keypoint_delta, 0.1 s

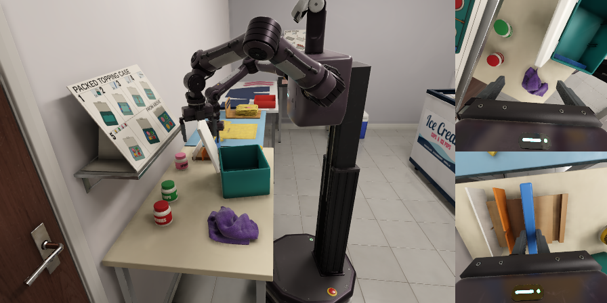R -108 640 1514, 0 100 0, 99 0 -16, 19. L -130 395 991, 0 100 0, 94 0 35, 110. Base. Camera 736, -2 43 90, 100 5 0

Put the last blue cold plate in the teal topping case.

R500494500519501497481500503 L500500500 B500500500
